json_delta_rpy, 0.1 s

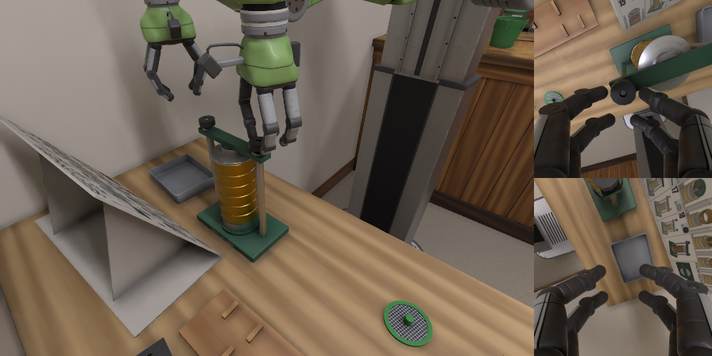R 582 -203 259, 0 0 -100, 97 -26 0, 38, tips 18 -27 147, 18 27 147, -18 27 147, -18 -27 147. L 567 52 241, 0 1 -100, -30 -95 -1, 35, tips 18 26 146, 18 -26 146, -18 -17 144, -18 17 144. Camera 830 355 464, -51 -61 -60, -75 66 -3

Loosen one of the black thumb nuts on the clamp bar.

{"left": {"position": {"x": 1.0, "y": 2.4, "z": 0.1}, "rotation": {"roll": 0.0, "pitch": 0.1, "yaw": -8.5}, "middle": {"middle_x": 0.0, "middle_y": -1.1, "middle_z": 0.5}, "ring": {"ring_x": 0.0, "ring_y": 1.1, "ring_z": 0.5}}}
